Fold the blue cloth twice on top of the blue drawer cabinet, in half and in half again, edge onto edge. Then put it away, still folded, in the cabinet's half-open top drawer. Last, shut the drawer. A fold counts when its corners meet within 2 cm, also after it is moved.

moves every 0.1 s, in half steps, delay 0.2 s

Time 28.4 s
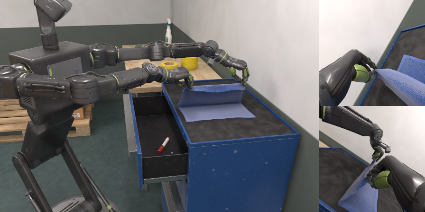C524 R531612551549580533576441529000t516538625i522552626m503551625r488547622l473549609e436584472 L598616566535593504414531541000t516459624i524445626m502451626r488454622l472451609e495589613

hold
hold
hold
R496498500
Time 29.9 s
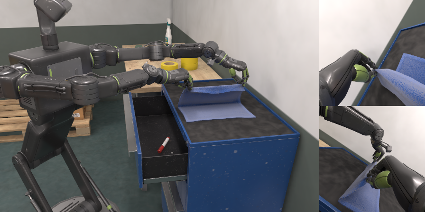C524 R532614550549581532576442530000t516538625i522552626m503551625r488547622l473549609e436585473 L598617566537593502416533544000t516459624i524445626m502451626r488454622l472451609e495589614

R500536466493504509500e499520498 L499518470494524479500
R500532468493504509500e501510502 L500516472494526479500
R500530468493504509500e501506504 L501524470495524481500
R500532466493504509500e501512502 L502534467495522481500
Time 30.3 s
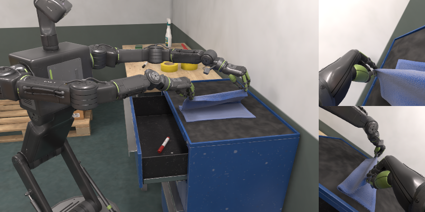C524 R533623542544586527581449530000t516538625i522552626m503551625r488547622l473549609e435589470 L600621558550586491431546556000t516459624i524445627m502451626r488454622l472451609e494593616

R500532468492502507500e498518501 L502538467497522480500
R498530473494502507500e501514504 L501542470497522480500
R497526482496504506500e500508506 L500536478496516484500
R497526486496504506500e505508513 L499536485498512490500
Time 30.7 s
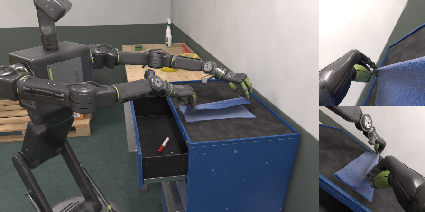C524 R534630535539590521585456530000t516539625i522552626m503552625r488547622l473549609e435592469 L601628551558578478449556565000t516459624i524445627m502452626r488454622l472451609e494600612

R495524493496502506500e506508517 L498530490498506494500
R494520496496502506500e504508516 L498526494
R495510498 L497512499
hold
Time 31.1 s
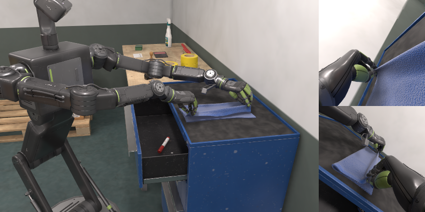C524 R534636532535592517587461530000t516539625i522552626m503552625r488547622l473549609e435594470 L602636547562573471460561569000t517459624i524445627m502453625r488454622l472451609e494611606

Li495523490
hold
hold
hold
Lr500499500
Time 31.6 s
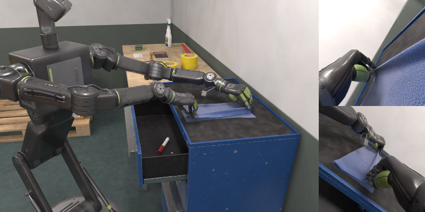C524 R534638531534593516588462530000t516539625i522552626m503552626r488547622l473549609e435594471 L602639547562573471460561568000t514457624i521444627m504458622r488454622l472451609e493612605

R494494502t503528487i498484493m501494496r499503500l499504500 L498490501t504478489i498516493m500498500r499494501l499495501
R494492502t500509495i499499498m501505498r499511501l498512501 L498488501t501502499i500494500m500481504r499484502l498482502
R494490500t499491499i498509499m501513500r500514500l499518501 L498488501t501524501i500482499m498467504r500471500l499474501
R494488500t497487500i495513499m501512500r500517501l500513500 L497486499t501530502i500479499m500466503r500478499l501475499
R494486500t499484501i497514499m501512501r501510499 L497484497t500529501i500481498m502478499r501488499l502485498
R496482500t500492501i498509500m500505500r500506499l501505499 L495482498t500513500i500490499m502491499r501492499l502492498
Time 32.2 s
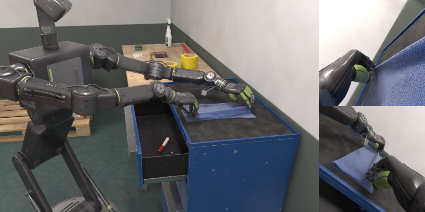C524 R534637531534593516588462530003t516540623i523556626m504558625r487556622l471560610e435594471 L602638547562573471460561568007t515461623i521437627m503441626r487437623l470434611e493612605

R496478500t500498500i500503500m500501500 L494478500t500503499i500498499m501498499
R496474500i500499500r500501500 L494472500t500499500i500501500
R494470500 L496466500
R485466495t500501500i500499500 L490466497500492506500
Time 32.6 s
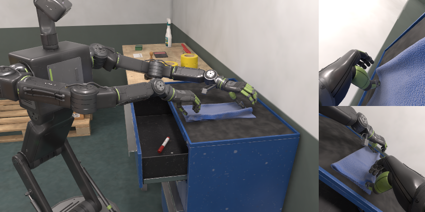C524 R534635531534593516588462530028t515525624i520568625m504568625r487567621l472568609e435592471 L602635547562573471460561568053t515487625i521419625m504420625r488423622l472419609e494610606

R477462490 L483466496501486513500
R470464488 L478468498499482513500
R463470486498500501500 L476476499499484513500
R459476482 L476484499496486512500e501458515
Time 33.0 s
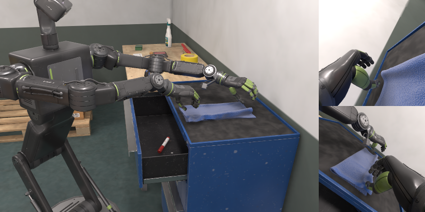C524 R532628530534593516588462530025t515527624i521567625m504567625r488567621l472570609e434588467 L601629547560576475454559566051t515486625i521420625m504420625r488420622l472418609e494603610

R456480480499502503500 L478488498496486512500e498474511
R446480476499502503500 L475488497497484514500
R423478465499502503500 L471490498498478518500
R408474456497504503500 L468494500499474520500
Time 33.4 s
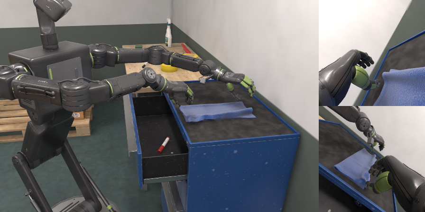C524 R524622527534593515588463529025t515527624i521567625m504567625r488567621l472570609e431585459 L597625547556580480442556559051t515486625i521420625m504420625r488420622l472418609e494593615

R402478452498504505500 L465500498499474520500
R400478452497504508500 L463504499497472520500
R403478454497504508500 L466506500497472520500
R404478455498504505500 L466508500498474522500
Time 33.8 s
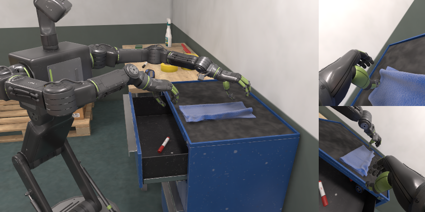C524 R507618518532594513590465527025t515527624i521567625m504567625r488567621l472570609e422581444 L591625548547587488425547547051t515486625i521420625m504420625r488420622l472418609e493593617

R401478454498504505500 L466506500498474522500
R401478454496506506500 L466506500499474520500
R400478452496506506500 L463506499499474520500
R403478454498504505500 L464506501500474522500
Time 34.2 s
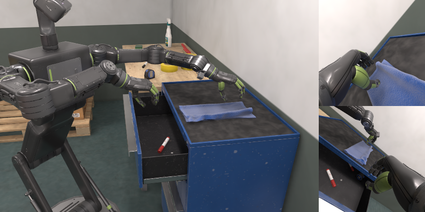C524 R486613508530595511592469525025t515527624i521567625m504567625r488567621l472570609e410576431 L584627548535594495411535529051t515486625i521420625m504420625r488420622l472418609e493593616

R403478454498504507500 L466506500498474522500
R404478455497504508500 L466508500497474520500
R403478454496504506500 L466508500499474520500
R422482464498504505500 L467506502499474520500
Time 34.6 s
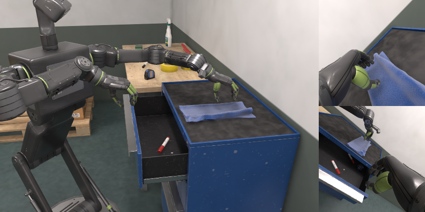C524 R466609498527596508594472521025t515527624i521567625m504567625r488567621l472570609e394572421 L576629549521598499403521510051t515486625i521420625m504420625r488420622l472418609e495593613

R458490480 L466506500498474522500
L473508502498480518500e507494485
L487504501499490509500
hold
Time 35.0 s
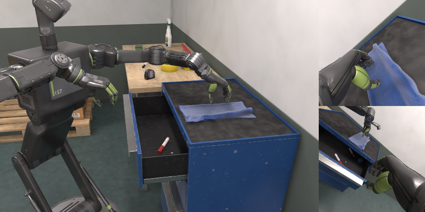C524 R450605491524597505595475519025t515527624i521567625m504567625r488567621l472570609e379570416 L568631549506600500401506490051t515486625i521420625m504420625r488420622l472418609e496593610

hold
hold
hold
R496498500
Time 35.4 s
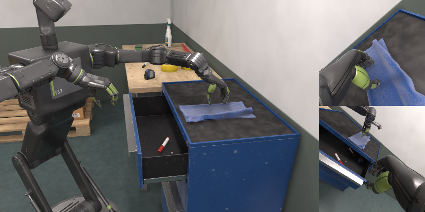C524 R451606491524597505595476519025t515527624i521567625m504567625r488567621l472570609e379569416 L567632549501600500401501485051t515486625i521420625m504420625r488420622l472418609e497592609

L500498500
hold
hold
hold
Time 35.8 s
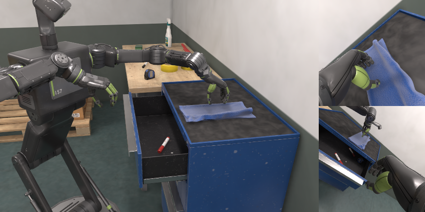C524 R450605491524597505595476519025t515527624i521567625m504567625r488567621l472570609e379569416 L567632549502600500401502486051t515486625i521420625m504420625r488420622l472418609e497592609

L496508500t500511499i500489500m500489500r500489500l500493500
L496520500t500522499i500478500m500478500r500478500l500483496
L496524500500498500500t500523499i500476499m500478500r500476500l500482494
L495522498t500516499m500485500l500488495
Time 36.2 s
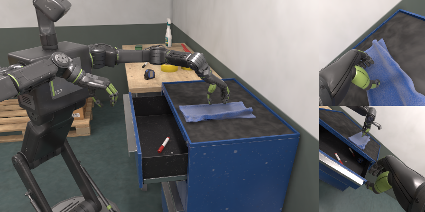C524 R450605491524597505595476519025t515527624i521567625m504567625r488567621l472570609e379569416 L567633549502600500401501486055t515488625i521418625m504418625r488417622l472416609e497593609

L495522498
L497520499m500497500
L497518499l500499499
L497516499l500498499
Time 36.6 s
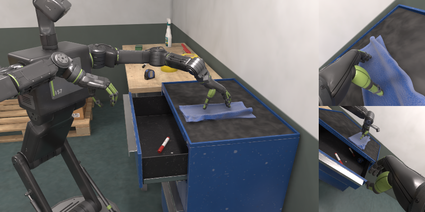C524 R450605491524597505595476519025t515527624i521567625m504567625r488567621l472570609e379569416 L567639549501600500401501485096t515512623i521394624m504395625r488394622l472398603e496595609

L498510501l500499500
hold
Ll500499500
hold
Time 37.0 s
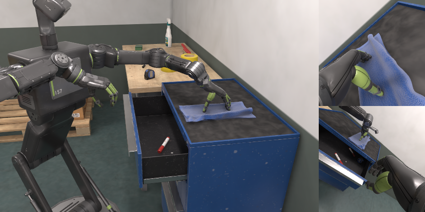C524 R450605491524597505595476519025t515527624i521567625m504567625r488567621l472570609e379569416 L567642549502600500401501485096t515512623i521394624m504394625r488394622l472396602e496596609

hold
Lm499500500
hold
L496500506502506499500
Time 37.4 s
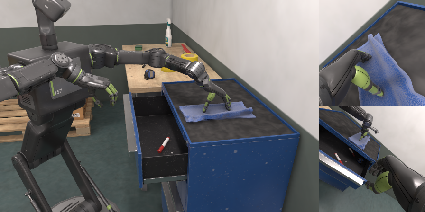C524 R450605491524597505595476519025t515527624i521567625m504567625r488567621l472570609e379569416 L567642549502600500401502485096t515512623i521394624m504394625r488394622l472395602e496596609

L496500519502520499500i500501500
L498500529500532500500
L498500535500536500500
L496500536500536500500m500499500
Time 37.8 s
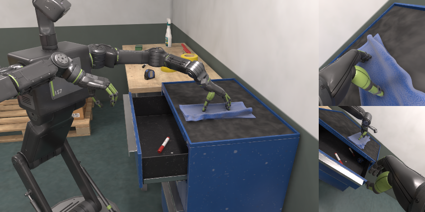C524 R450606491524597506595476519025t515527624i521567625m504567625r488567621l472570609e379569416 L567642551502600500400502495096t516513623i521395624m504394625r488394622l472395602e495596611

L496500534500536500500
L497500531500536500500t499499500
L495500532500536500500
L494500534500536500500
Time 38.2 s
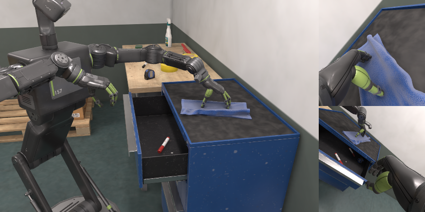C524 R450605491524597505595476519025t515527624i521567625m504567625r488567621l472570609e379569416 L566642558501600500402501521096t516512623i521394624m504394625r488394622l472395602e491594620

L492500535500536500500i499502501m500500501
L488500537501538497500i499504501
L486500535501536497500t499499499i499505501
L484500536500536500500i500504501m500501500
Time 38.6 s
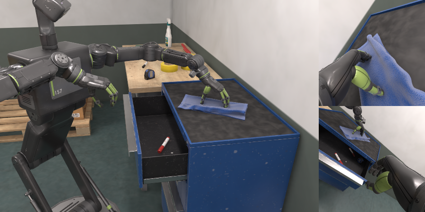C524 R450605491524597505595476519025t515527624i521567625m504567625r488567621l472570609e379569416 L566642564501600499411501546096t516511623i521395624m504393625r488394622l472395602e487592626

L482500537500536500500t499499500i500503501
L482500537500538500500t499499500i501504501
L479500536500538500500t499497501m500501500
L479500536500536500500i500504501
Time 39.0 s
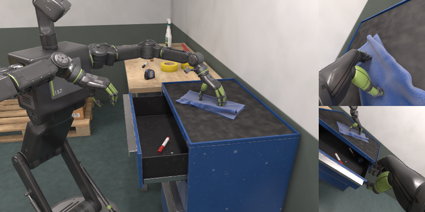C524 R450605491524597505595476519025t515527624i521567625m504567625r488567621l472570609e379569416 L563642572501600499426502568096t515510622i520399625m504393626r488394622l472395602e483591632

L478500538502536499500i500503501
L477500541502536499500i500503501
L477500541500538500500i500503501
L477500541500538500500
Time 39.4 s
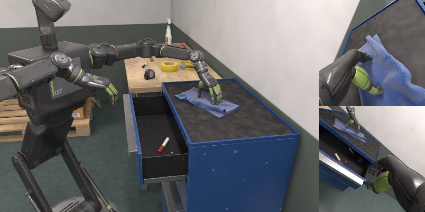C524 R450605491524597505595476519025t515527624i521567625m504567625r488567621l472570609e379569416 L559642580501600499447502585095t515507623i521402626m504394625r488394622l472395602e481590634

L476500543500538500500
L476500543500536500500
L476500543500536500500t500501500i500501500
L479500536500530500500
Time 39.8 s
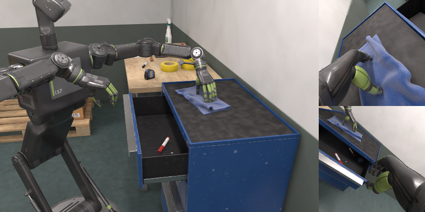C524 R450605491524597505595476519025t515527624i521567625m504567625r488567621l472570609e379569416 L555642588501600498472502596094t515507623i521403627m504394626r488394622l472395602e479589636

L486500520500518500500i501500500
L493500505t501500500
hold
Li500500499m500500499
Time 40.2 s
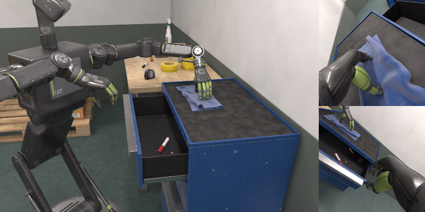C524 R450605491524597505595476519025t515527624i521567625m504567625r488567621l472570609e379569416 L552642594500600497488503599094t515508623i521402626m504394626r488394622l472395602e480589635

hold
Li500499500
Lt501500500i500503501
Lm500500501
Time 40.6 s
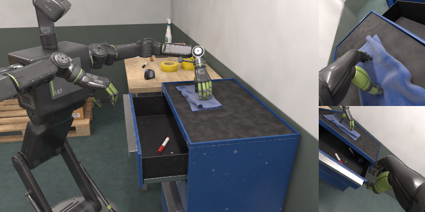C524 R450605491524597505595476519025t515527624i521567625m504567625r488567621l472570609e379569416 L552642594500600498489502599095t515508623i521402625m504394625r488394622l472395602e480589635

Li500502501
Lt502500500i500501500
hold
hold
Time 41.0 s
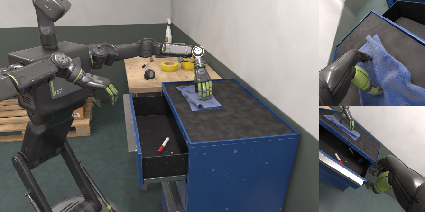C524 R450605491524597505595476519025t515527624i521567625m504567625r488567621l472570609e379569416 L552642594500600498489502599094t515508623i521403627m504394625r488394622l472395602e480589635

hold
Li499502501m500499500
hold
hold
Lt501500500i500501500
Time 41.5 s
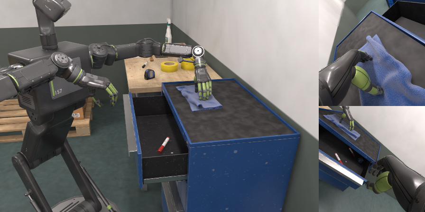C524 R450605491524597505595476519025t515527624i521567625m504567625r488567621l472570609e379569416 L552642594500600498489502599095t516508623i521403626m504394626r488394622l472395602e480589635

hold
Li500500499m500499499
Li500499500
hold
Li500501500
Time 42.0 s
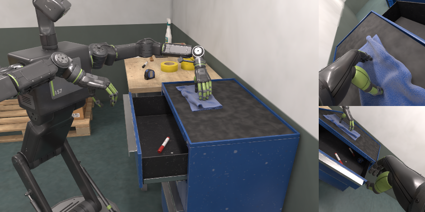C524 R450605491524597505595476519025t515527624i521567625m504567625r488567621l472570609e379569416 L552642594500600498489502599095t516508623i520403626m504394625r488394622l472395602e480589635

hold
Li501501500
hold
Li501502501m500500501
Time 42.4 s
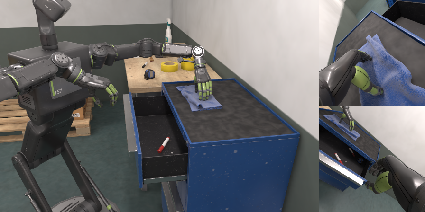C524 R450605491524597505595476519025t515527624i521567625m504567625r488567621l472570609e379569416 L552642594500600498489502599096t516508623i520402626m504393625r488394622l472395602e480589635

Lm500501501
hold
hold
Li500501500
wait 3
Li499500500
hold
Lt500499500
Li500501500
hold
hold
Lm501500499
hold
Li500502501
hold
hold
Li501502500
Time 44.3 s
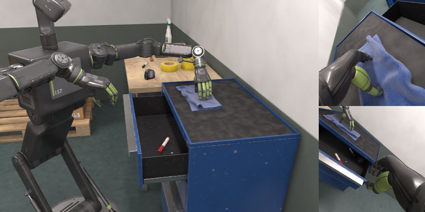C524 R450605491524597505595476519025t515527624i521567625m504567625r488567621l472570609e379569416 L552642594500600498489502599095t516508623i520402626m505394625r488394622l472395602e480589635

Li501501500m500500501
Li501500500m499500501
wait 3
Lm500499500
Lt501500500i500500499
Li500499499
hold
Li499502501
